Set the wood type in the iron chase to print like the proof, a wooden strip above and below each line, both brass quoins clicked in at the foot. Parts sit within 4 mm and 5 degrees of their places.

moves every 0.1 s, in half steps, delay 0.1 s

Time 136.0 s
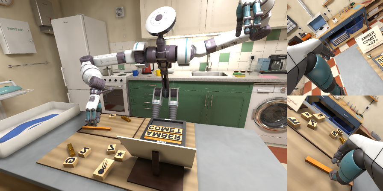C518 R417597435499600495483495402023t522536653i530579655m506580654e369516563 L608483413500600501532499595119t521514652i530370654m506370654e698471506

R499536498t500504500i500495500m500495500
R499540498i500494500
R500532500t500504500i500494500m500495500
R500516500t500503500i500496500m500495500
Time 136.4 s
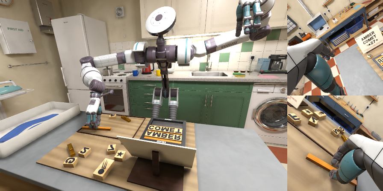C518 R417604435499600494483494402014t522540653i530574655m506575654e370519562 L608483413500600501532499595119t521514652i530370654m506370654e698471506

R500506500t500499500i500498499m500500499
Rt500506498i500495498m500499499
Rt501513496i499491497m500497498
Rt502517495i499489496m500495498
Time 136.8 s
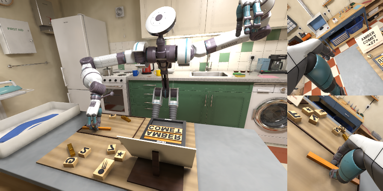C518 R417605435499600494483494402013t522540653i530572654m506573654e370519562 L608483413500600501532499595119t521514652i530370654m506370654e698471506

hold
Rt502516495i500489496
hold
R500498500
